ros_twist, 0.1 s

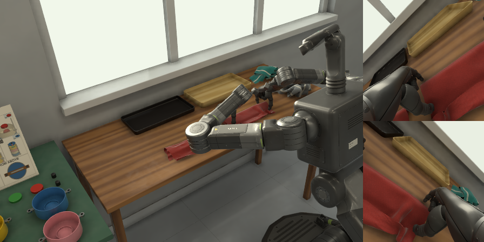R 513 -115 15, 1 0 -100, 100 0 1, 44, tips 15 6 124, 15 88 125, 6 43 74, -10 40 66, -21 39 60. L 517 125 15, 1 1 -100, -100 0 -1, 44, tips 15 -6 124, 15 -88 125, 6 -44 74, -10 -40 66, -21 -39 59. Base. Camera -529 1038 937, 71 -44 -55, -56 -82 -6

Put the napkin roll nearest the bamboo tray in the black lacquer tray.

right_twist: {linear: {x: 0.000, y: 0.000, z: 0.000}, angular: {x: 0.00, y: 0.00, z: 0.00}}
right_gripper: {position: 0.043}
right_thumb: {thumb_x: -0.002, thumb_y: 0.015, thumb_z: 0.000}
right_index: {index_x: 0.000, index_y: -0.025, index_z: 0.000}
right_middle: {middle_x: 0.000, middle_y: 0.000, middle_z: 0.000}
right_ring: {ring_x: 0.000, ring_y: 0.000, ring_z: 0.000}
right_little: {little_x: 0.000, little_y: 0.000, little_z: 0.000}
left_twist: {linear: {x: 0.000, y: 0.000, z: 0.000}, angular: {x: 0.00, y: 0.00, z: 0.00}}
left_gripper: {position: 0.044}
left_thumb: {thumb_x: 0.001, thumb_y: -0.010, thumb_z: 0.000}
left_index: {index_x: 0.000, index_y: 0.015, index_z: 0.000}
left_middle: {middle_x: 0.000, middle_y: 0.000, middle_z: 0.000}
left_ring: {ring_x: 0.000, ring_y: 0.000, ring_z: 0.000}
left_little: {little_x: 0.000, little_y: 0.000, little_z: 0.000}
cmd_vel: {linear: {x: 0.000, y: 0.000}, angular: {z: 0.00}}
